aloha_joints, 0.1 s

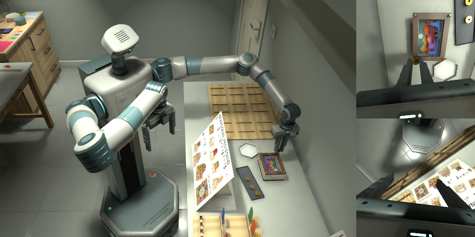R joints 113 22 -82 132 -64 88 -69, 359 -45 336, 0 0 -100, 0 100 0, 128. L joints 96 51 -115 73 100 -72 163, 681 482 94, 0 0 -100, -58 -81 0, 20. Torso joints 739. Base. Camera 1036 -586 1227, -54 52 -67, 71 71 -3
[1.684, 0.893, -2.007, 1.266, 1.747, -1.261, 2.852, 0.16, 1.966, 0.387, -1.437, 2.305, -1.112, 1.532, -1.209, 1.00, 0.739, 0.000, 0.000, 0.000]

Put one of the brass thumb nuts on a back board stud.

[1.674, 0.891, -2.007, 1.262, 1.745, -1.253, 2.852, 0.14, 1.966, 0.388, -1.437, 2.305, -1.112, 1.532, -1.209, 1.00, 0.739, 0.000, 0.000, 0.000]
